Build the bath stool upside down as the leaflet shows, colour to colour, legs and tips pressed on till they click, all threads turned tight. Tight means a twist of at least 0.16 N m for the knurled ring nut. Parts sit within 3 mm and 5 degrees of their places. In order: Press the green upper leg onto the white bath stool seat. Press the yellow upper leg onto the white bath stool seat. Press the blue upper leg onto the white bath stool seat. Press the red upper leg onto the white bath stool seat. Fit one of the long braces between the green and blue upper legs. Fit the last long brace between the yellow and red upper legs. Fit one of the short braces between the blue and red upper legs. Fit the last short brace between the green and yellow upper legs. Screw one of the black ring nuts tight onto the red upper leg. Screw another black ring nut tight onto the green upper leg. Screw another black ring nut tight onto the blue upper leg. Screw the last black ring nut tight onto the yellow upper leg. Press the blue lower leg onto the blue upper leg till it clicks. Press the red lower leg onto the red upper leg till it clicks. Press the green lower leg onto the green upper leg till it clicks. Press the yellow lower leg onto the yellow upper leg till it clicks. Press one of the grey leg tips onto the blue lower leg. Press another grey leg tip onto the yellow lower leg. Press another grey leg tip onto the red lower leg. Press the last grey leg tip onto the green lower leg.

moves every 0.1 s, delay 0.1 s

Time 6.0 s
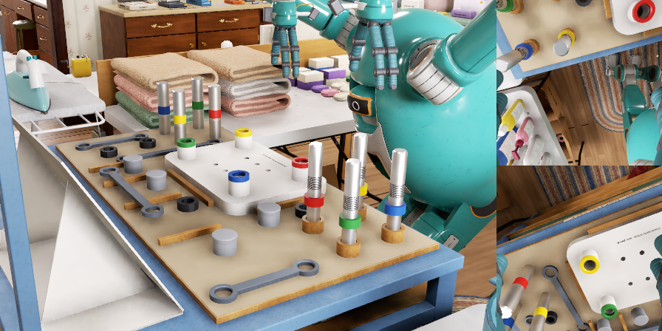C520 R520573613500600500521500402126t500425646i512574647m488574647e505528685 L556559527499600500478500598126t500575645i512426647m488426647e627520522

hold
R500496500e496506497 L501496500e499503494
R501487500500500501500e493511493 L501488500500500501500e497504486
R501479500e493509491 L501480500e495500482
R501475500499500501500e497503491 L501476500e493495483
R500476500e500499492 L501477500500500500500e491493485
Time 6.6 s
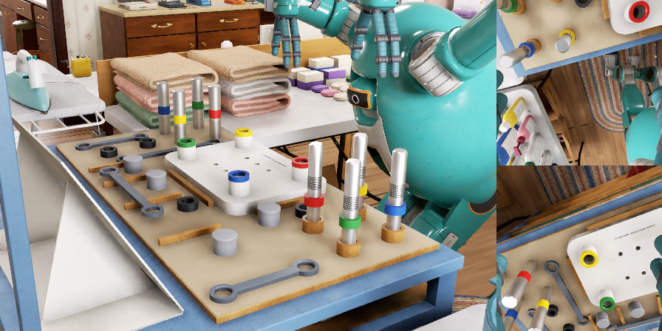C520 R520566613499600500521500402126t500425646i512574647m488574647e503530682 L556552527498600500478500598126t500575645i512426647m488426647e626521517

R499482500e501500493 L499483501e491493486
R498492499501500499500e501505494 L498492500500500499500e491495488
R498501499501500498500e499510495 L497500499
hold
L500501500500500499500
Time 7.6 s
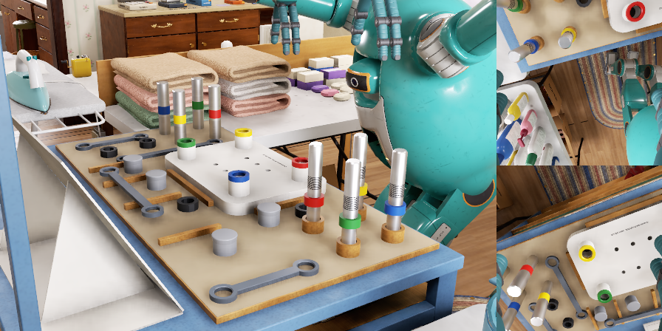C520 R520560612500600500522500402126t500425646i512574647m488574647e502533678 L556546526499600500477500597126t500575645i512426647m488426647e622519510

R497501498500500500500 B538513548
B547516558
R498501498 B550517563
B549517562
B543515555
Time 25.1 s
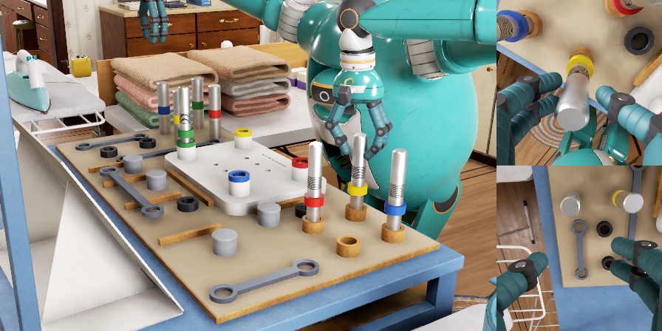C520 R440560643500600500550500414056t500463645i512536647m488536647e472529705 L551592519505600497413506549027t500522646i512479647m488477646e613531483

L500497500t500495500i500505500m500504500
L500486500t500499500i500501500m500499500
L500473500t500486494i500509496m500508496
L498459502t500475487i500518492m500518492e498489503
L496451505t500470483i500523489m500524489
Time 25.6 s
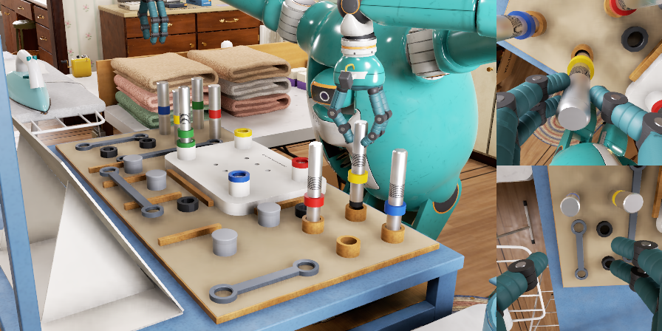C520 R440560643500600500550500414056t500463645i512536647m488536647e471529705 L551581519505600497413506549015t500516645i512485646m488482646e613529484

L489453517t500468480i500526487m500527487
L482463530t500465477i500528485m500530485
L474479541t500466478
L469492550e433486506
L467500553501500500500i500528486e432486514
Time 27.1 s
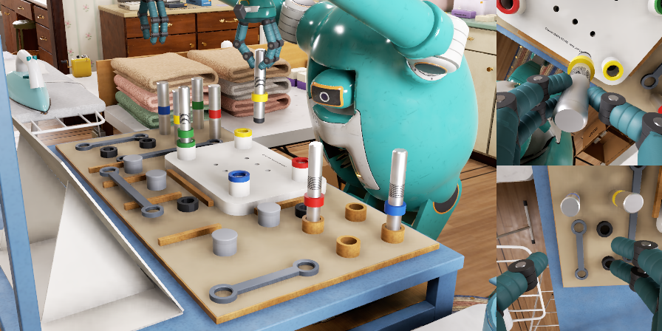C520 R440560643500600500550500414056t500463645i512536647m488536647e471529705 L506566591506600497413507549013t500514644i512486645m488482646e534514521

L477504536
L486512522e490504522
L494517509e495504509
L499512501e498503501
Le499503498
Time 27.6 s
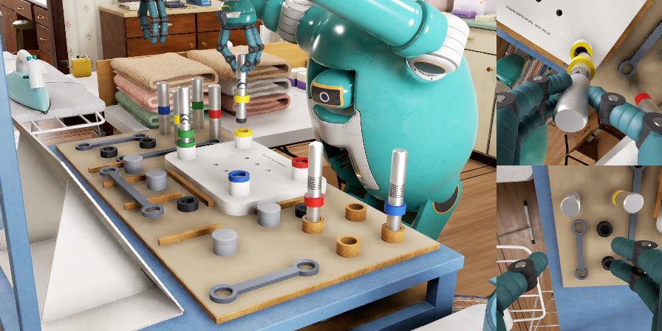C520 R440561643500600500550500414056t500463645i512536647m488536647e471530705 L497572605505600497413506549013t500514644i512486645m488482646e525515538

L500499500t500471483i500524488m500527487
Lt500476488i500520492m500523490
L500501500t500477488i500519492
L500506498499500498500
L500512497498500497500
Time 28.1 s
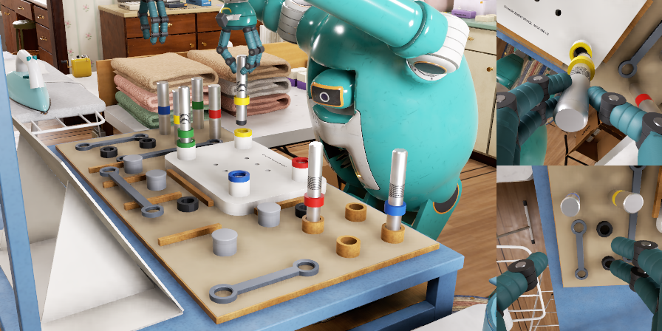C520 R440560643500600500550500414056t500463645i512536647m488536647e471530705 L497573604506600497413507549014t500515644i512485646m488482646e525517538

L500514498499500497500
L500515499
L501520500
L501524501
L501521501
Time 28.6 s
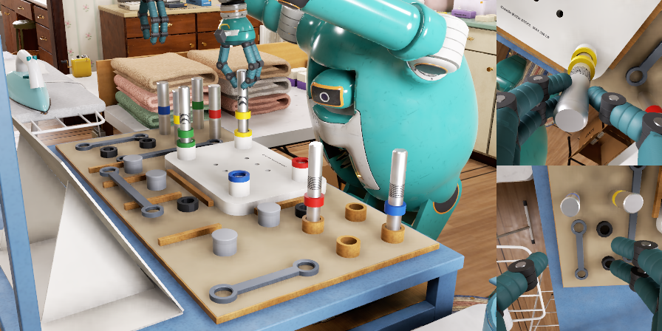C520 R440560643500600500550500414056t500463645i512536647m488536647e471530705 L498583604509600496413510549014t500515644i512485646m488482646e522522537

L500517500
L500514500
L500519499t500472484i500522490m500524490
L500519499t500469481i500525488m500527488
L501516499t500467479i500528486m500530486
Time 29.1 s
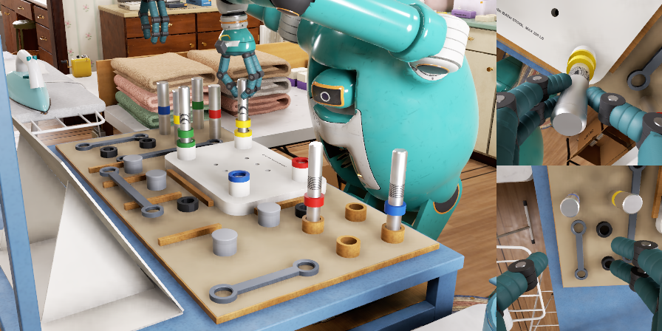C520 R440560643500600500550500414056t500463645i512536647m488536647e471529705 L497586604508600496413509549013t500513642i512485645m488481645e522524537

L501507499
L501498499
L501497499
hold
hold
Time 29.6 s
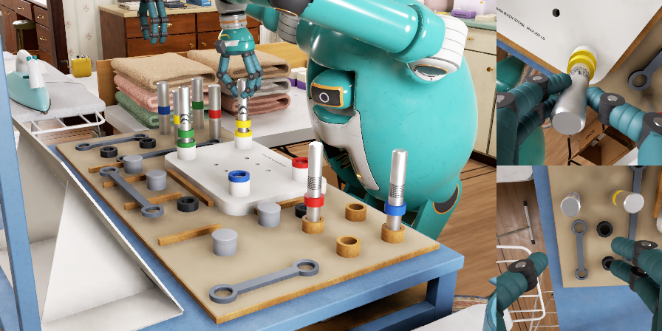C520 R440561643500600500550500414056t500463645i512536647m488536647e471530705 L497586604509600496413510549013t500513643i512485645m488481645e522524537

hold
L500499500t500474485i500521490m500524490
L500500500t500491496i500508497m500509497
Lt500501500i500499500m500499500
Lt500502500i500498500m500498500
Lt500503500i500497500m500497500
L500498500t500503500i500496500m500497500
L500486500t500515501i500485500m500488500
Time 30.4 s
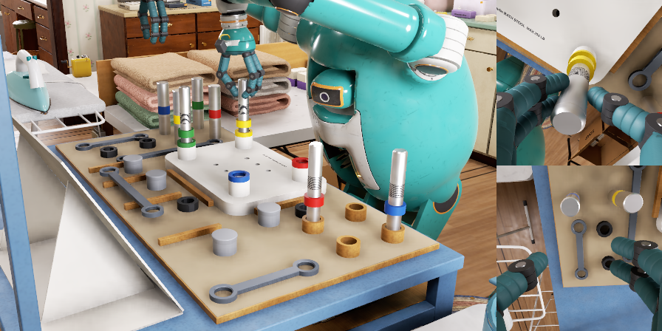C520 R440560643500600500550500414056t500463645i512536647m488536647e471530705 L498586604509600496413510549020t500517643i512482646m488477646e522524537

L500472500t500515502i500485501
L501459497i500489501m500493501
L504452492t500506501i500496500m500499500
L512458479i500499500
L521471465m500501500e523482467
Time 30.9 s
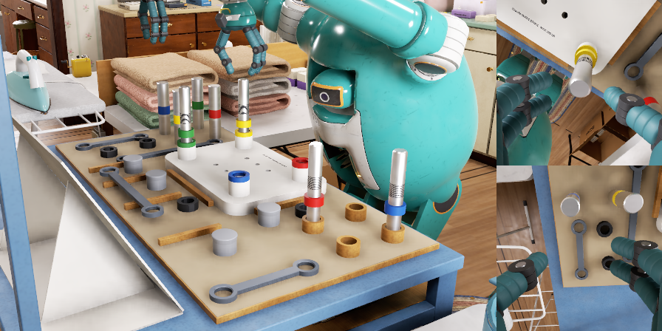C520 R440560643500600500550500414056t500463645i512536647m488536647e471530705 L498569602508600496413509549047t500531645i512468647m488467647e525516537

L527485454500500501500e527490455
L531494448e531498448
L532500447e533504449
L532500447e537507451
L532500447e542508454
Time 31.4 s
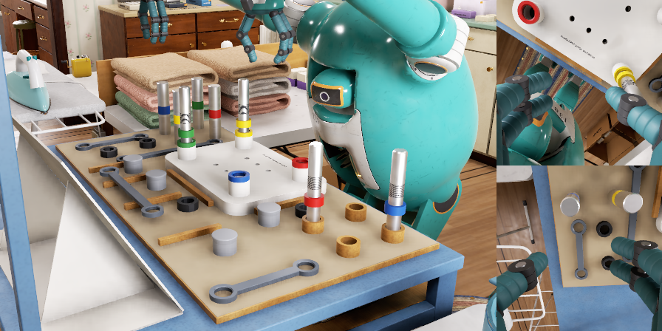C520 R440560643500600500550500414056t500463645i512536647m488536647e472529705 L513561578507600496413508549048t500533645i512468646m488468646e541512513

L532500446500500500500e549508457
L532500446e554510460
L532499447e557512465
L532499448e559512472
L532500446e565513477
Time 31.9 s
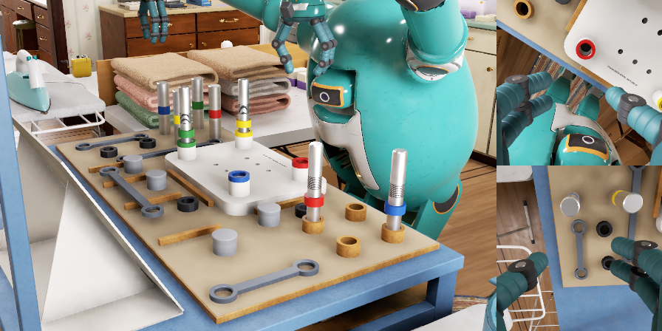C520 R440560643500600500550500414056t500463645i512536647m488536647e471529705 L531561549506600497413507549048t500533645i512468646m488468646e569517491

L532500446500500500500
L533500447
L533499447
L532500446499500500500
L532502447
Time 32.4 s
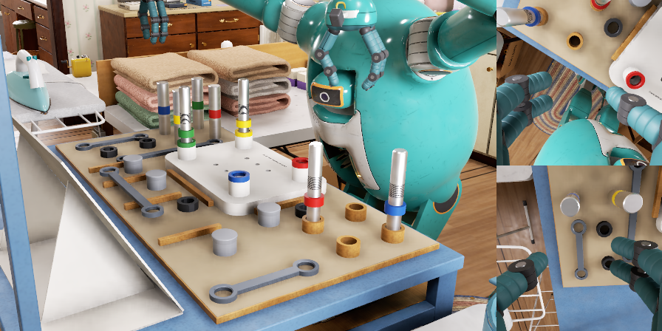C520 R440560643500600500550500414056t500463645i512536647m488536647e471530705 L549561521506600498413506549048t500533645i512468646m488468646e606525484

L531506451
L524519462
L516532473499500500500
L508535486
L503530495
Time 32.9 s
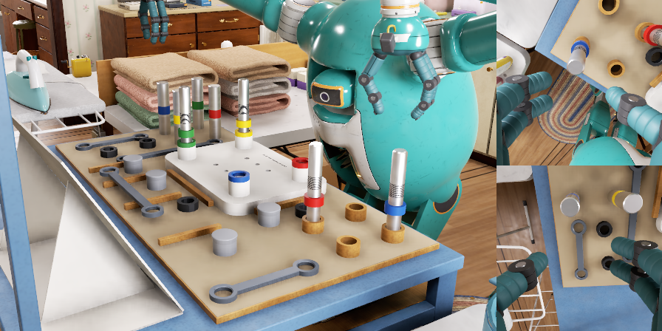C520 R440560643500600500550500414056t500463645i512536647m488536647e471530705 L563569498506600498413506549048t500533645i512468646m488468646e632529492

L501517500
hold
hold
hold
L498514501
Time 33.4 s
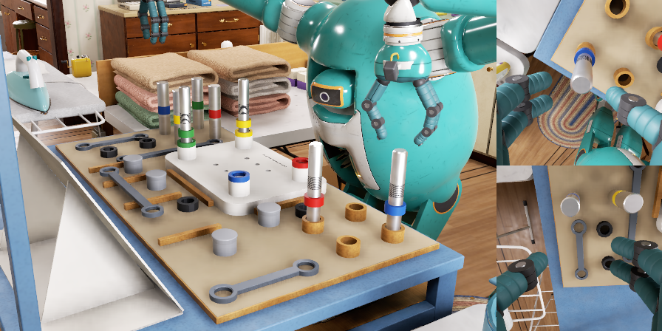C520 R440560643500600500550500414056t500463645i512536647m488536647e471530705 L564577497505600497413506549048t500533645i512468646m488468646e635529494

L497528503
L499533502
L501530500e502504499
L501518499
L500505500
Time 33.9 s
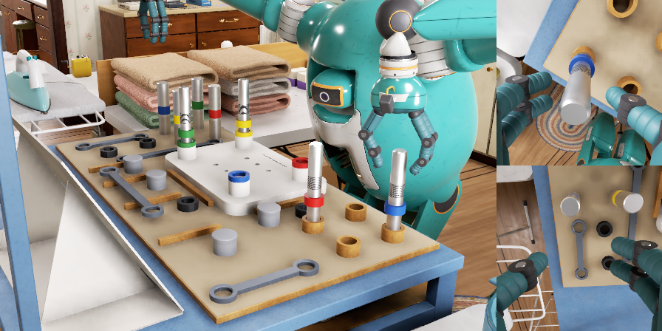C520 R440560643500600500550500414056t500463645i512536647m488536647e471529705 L564591498506600498413506549048t500533645i512468646m488468646e635529493

hold
L500500500
Lt500496500i500504500m500504500
L499501501t500489500i500512500m500512500
Lt500489500i500512500m500512500
Lt500489500i500512500m500512500
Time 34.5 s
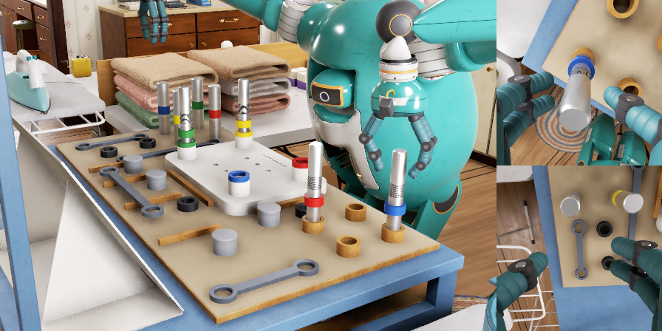C520 R440560643500600500550500414056t500463645i512536647m488536647e471529705 L564592498505600497413506549040t500529645i512472647m488472647e635530493

Lt500495500i500504500m500504500
Lt500490497i500508498m500508498
L500498500t500477490i500518493m500519493
L499487501t500473486i500522491m500523490
L498475502t500479490i500515494m500520492
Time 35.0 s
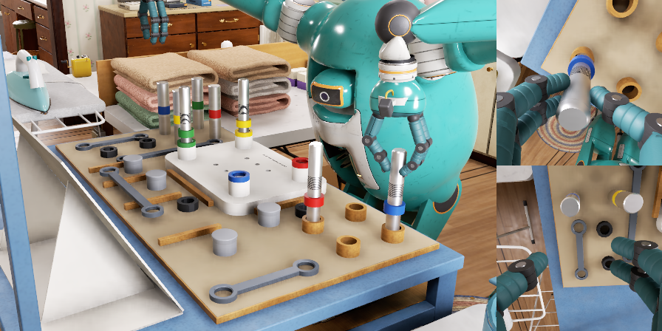C520 R440560643500600500550500414056t500463645i512536647m488536647e471529705 L563591498505600497413506549016t500516644i512485645m488482646e635530493

L492474507t500476487i500517492m500522490
L483478514
L470484525t500473485i500520491m500525488
L458487534t500470482i500523489m500528486
L452488536t500467479i500525487m500531484
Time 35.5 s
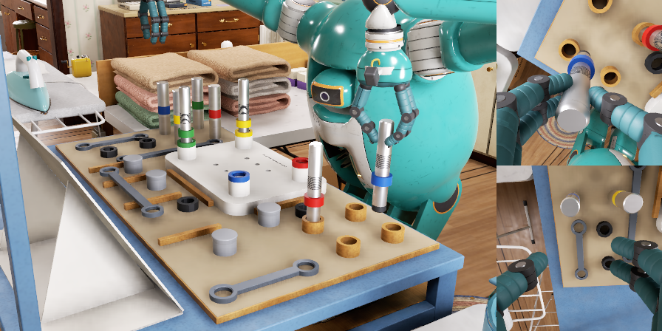C520 R440560643500600500550500414056t500463645i512536647m488536647e471529705 L554579506505600497413506549014t500515644i512486645m488483646e618529485

L450488535501500501500
L448488533e431495496
L447489531e432492504
L446489528
L445489525
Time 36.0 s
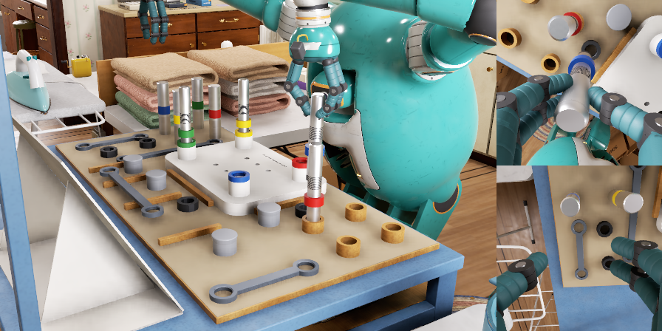C520 R440560643500600500550500414056t500463645i512536647m488536647e472529705 L526572523505600497413506549013t500515643i512486645m488483646e580527484

L444489522
L447489519
L457493514
L468498509
L482509504
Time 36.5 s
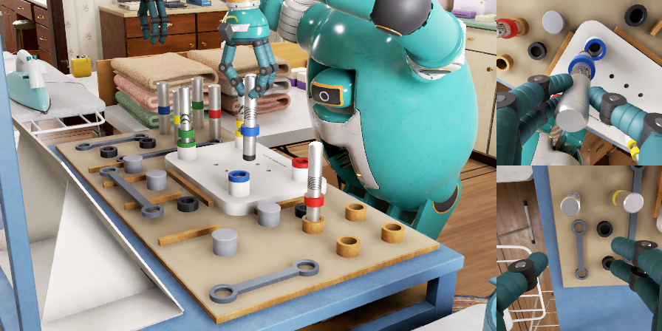C520 R440560643500600500550500414056t500463645i512536647m488536647e472529705 L498567533505600497413506549013t500515643i512486645m488483646e554526494

L493517502
L498514500e500502499
L500505500e501498500
Lt500470482i500524488m500530485
Lt500475487i500519491m500526488
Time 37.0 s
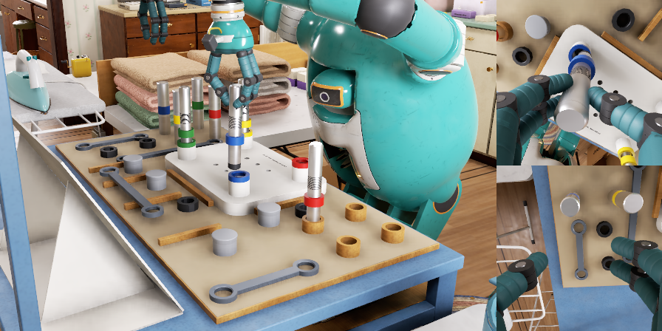C520 R440561643500600500550500414056t500463645i512536647m488536647e471530705 L495572534505600497413506549013t500515643i512486645m488483646e553527494

L500500500t500478489i500517492m500523489
L502505499499500498500
L504510498499500497500
L503513499499500498500
L502515500
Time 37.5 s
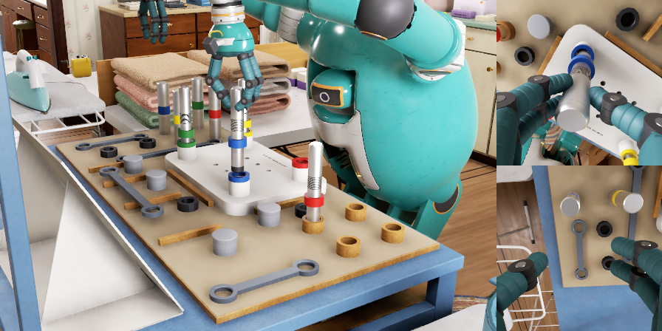C520 R440560643500600500550500414056t500463645i512536647m488536647e471530705 L496574534507600496413508549014t500515644i512486645m488483646e553528494

L501519500
L500522500
L500521500
L500517500
L500514500
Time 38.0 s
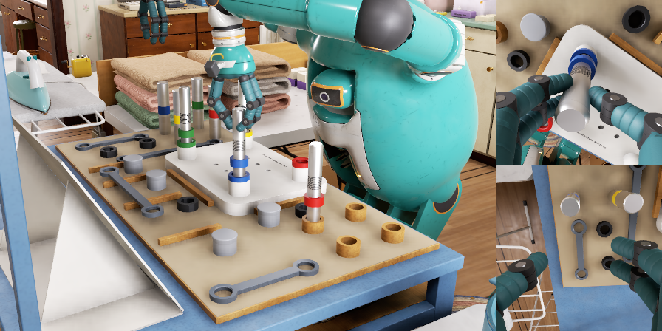C520 R440560643500600500550500414056t500463645i512536647m488536647e471530705 L496584534508600496413509549014t500515644i512486645m488483646e552533493

L501517500t500476488i500518492m500525489
L501517499t500472484i500522490
L501514499t500469481i500524488m500529487
L501505499t500468479i500526487m500530486
L501497499t500468480
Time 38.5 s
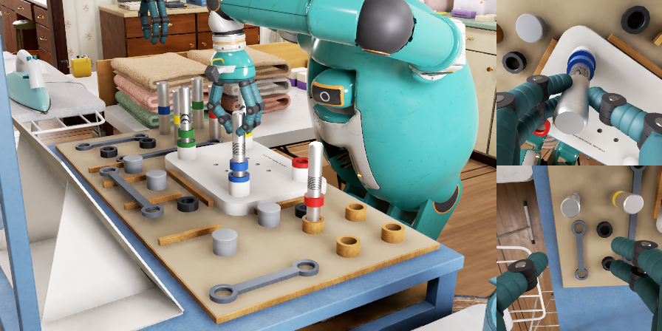C520 R440561643500600500550500414056t500463645i512536647m488536647e471530705 L496585534506600496413508549013t500514643i512486644m488482645e552534492

L501495500
hold
L501496500
hold
hold
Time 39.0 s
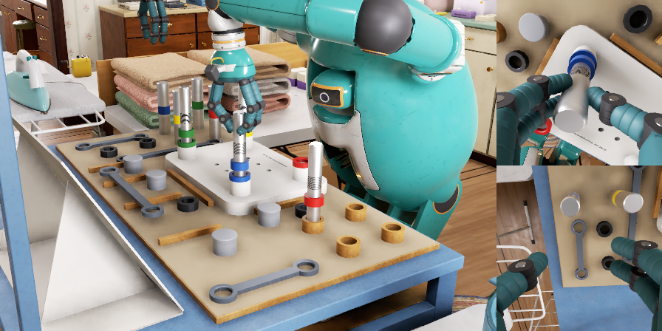C520 R440560643500600500550500414056t500463645i512536647m488536647e471530705 L496585534508600496413509549013t500514643i512486645m488482646e552533492

Rt500498500i500501500m500501500
Rt500490503i500510502m500510502
Rt500480504i500523503m500523503
Rt500471501i500532500m500532500
Rt500475498i500526498m500526498
Rt500482497i500517497m500517497
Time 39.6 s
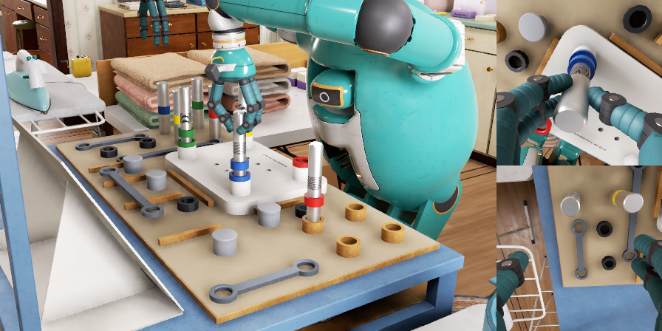C520 R440560643500600500550500414106t500439649i512562649m488562649e471530705 L496585534508600496413508549013t500514643i512486645m488482646e552533492

Rt500490497
hold
Rt500498499
R500507495t500507500i500493500m500493500 L500498500t500481491i500515494m500518494
R499520484t500513500i500488500m500488500 L500500500t500498500i500502500m500502500
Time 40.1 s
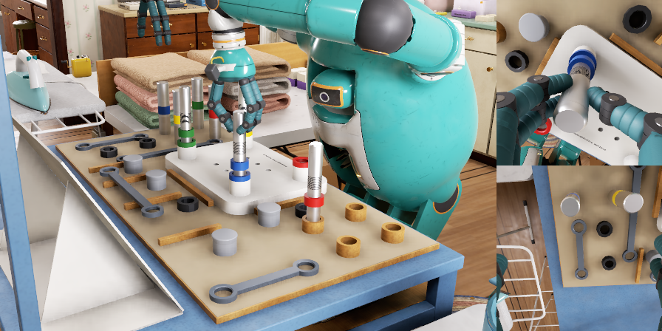C520 R440561643500600500550500414126t500426645i512573647m488573647e471530705 L496585534508600496413508549013t500514643i512486645m488482646e552533492

R499534474t500512500 Lt500501500i500499500m500499500
R500545467500499500500t500509499i500490499m500490499 Lt500502499i500498499m500498499
R504549465t500506499i500490499m500490499e485511481 Lt500503499i500497499m500497499
R509550465t500505500i500489500m500489500 Lt500507500i500492500m500493500
R514551466499499500500t500505500i500488500m500488500 L500495500t500514502i500484501m500487500
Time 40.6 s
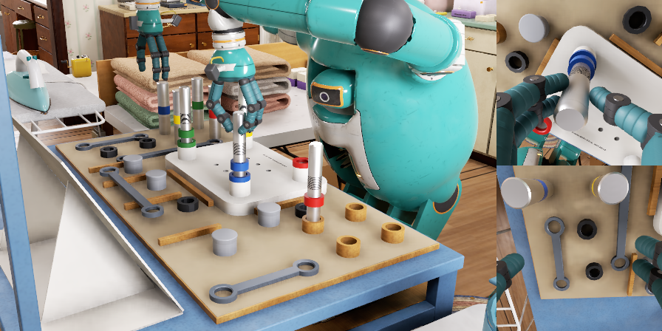C520 R441585625500600501551501414094t500442645i512554647m488554647e464536695 L496584534507600496413508549023t500519643i512481645m488477646e553533492

R519551469t500506501i500488497m500488497 L500483500i500485501m500490500
R521547473t500508500i500488493m500488493 L500468499t500509501i500491501m500494500
R520538479t500509500i500487486m500487486 L503457498e503478506
R516534485t500509498i500488487m500488487 L509455493e513470504
R508530493t500509494i500490491m500490491 L520466483e526476495
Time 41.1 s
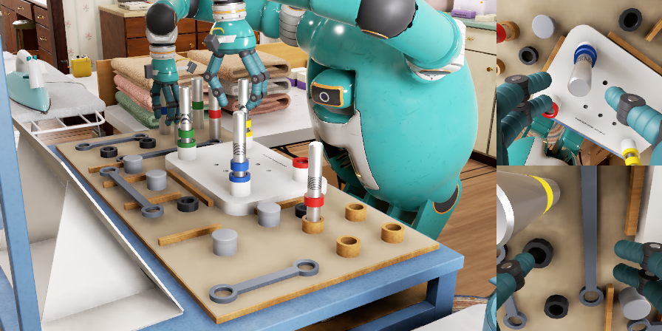C520 R451609612500600501552501415062t500453645i512533634m488533634e458546686 L498567532507600496413509549048t500532645i512468646m488468646e555524494

R503523498t500509490i500490496m500490496 L530481474e537489485
R502514500t500510487i500494499m500494499 L539499466501500500500
Rt500511489i500495500m500495500 L544504463501500501500
Rt500509494i500496500m500496500 L546508462
Rt500507498 L542511466500500501500
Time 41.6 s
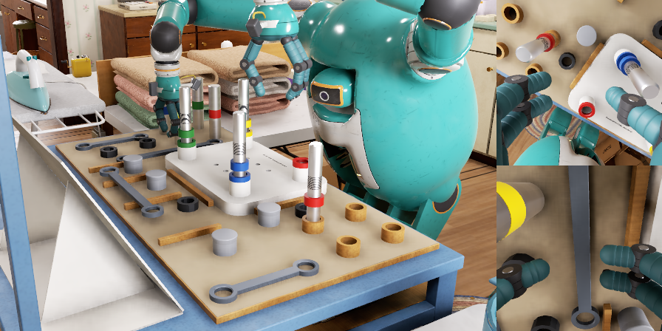C520 R452615611500600500552500415036t500470630i512523631m488523631e457548685 L519565515506600497413507549048t500532645i512468646m488468646e581524485

Rt500505500 L533515472
Rt500505500 L522519481
Rt500504500 L511524490
L503521497
L501511500
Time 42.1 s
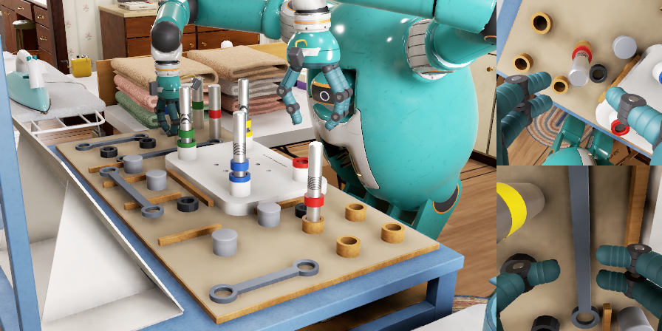C520 R452615611500600500552500415027t500477630i512521631m488521631e457548685 L530575506505600497413506549048t500532645i512468646m488468646e596528482

hold
L500500500
hold
R500505500 L499507500
R500515500 L500520500
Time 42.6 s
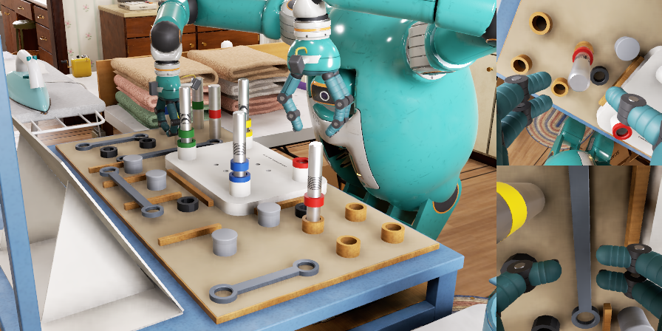C520 R452616611500600500552500415027t500477630i512521631m488521631e457549685 L530577506505600497413506549048t500532645i512468646m488468646e596529482

R500523501 L500531499e501505499
R500525501e499508500 L500534499
R500521501 L500526500
R499513502499500500500 L501513500
R500509502
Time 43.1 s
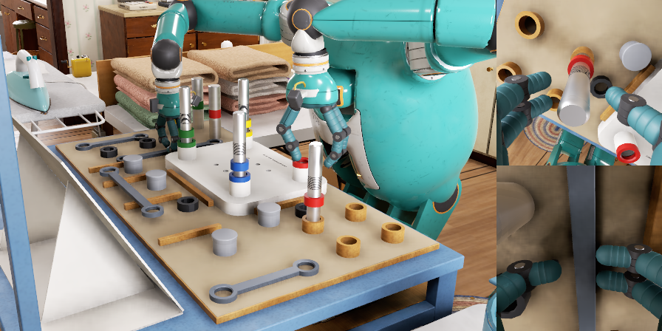C520 R452627612500600500552500415027t500477630i512521631m488521631e457553685 L530591506505600497413506549048t500532645i512468646m488468646e596532481

hold
R500502501
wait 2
Rt500504500i500495500m500495500 L499500501t500493500i500507500m500507500
L498500502t500489500i500512500m500511500
Ri500495500m500495500 Lt500489500i500512500m500511500
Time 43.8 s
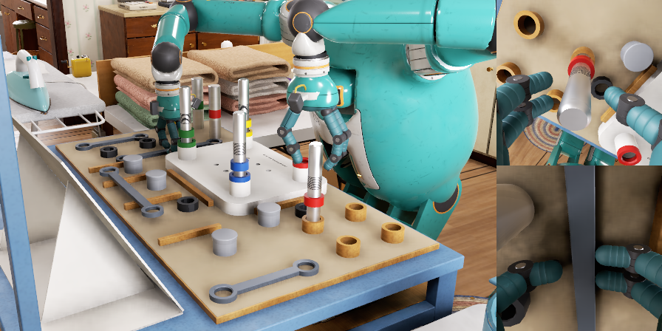C520 R452627612500600500552500415024t500479629i512519630m488519631e457553685 L530591506505600497413506549042t500529645i512471646m488471646e596532481

R500502500t500503500i500495500m500495500 L499500500t500489500i500512500m500511500
Rt500503500i500495500m500495500 Li500507500
Ri500495500m500495500 Lt500491497i500507498m500507498
Rt500499500i500495500m500495500 Lt500479490i500516493m500516493
Rt500508496i500494497m500494497 Lt500469482i500525488m500525488
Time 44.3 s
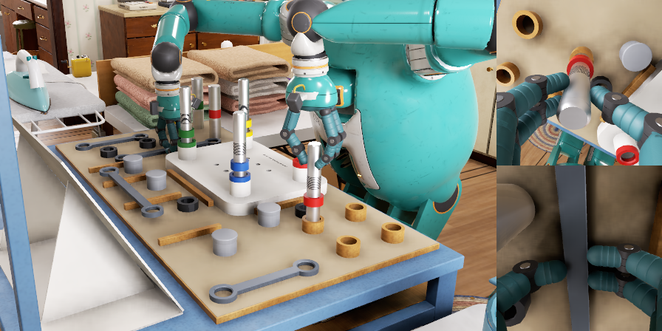C520 R452627612500600500552500415015t500481629i512514631m488514631e457553685 L529591506505600497413506549017t500517645i512484646m488482646e596532481

Rt500517490i500488492m500488492 Lm500525489
R500500501t500523484i500483488m500483488 Lt500475487i500520492m500522491
R500487501t500521485i500483489 Lt500476488i500519492
R500470500t500523485i500481489m500481489
R500455500
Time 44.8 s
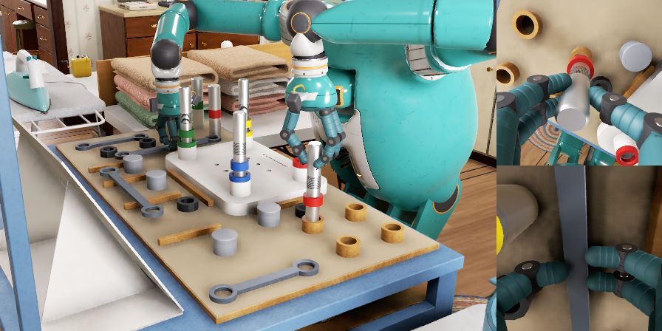C520 R452624612500600500552500415012t500483628i512513630m488513630e457552686 L529591506505600497413506549014t500515644i512485645m488483645e596532481

R499446500501500500500
R499442500
R500442499501501500500e503475498
R503442495500505500500e502476494
R508445489500510500500e500477486
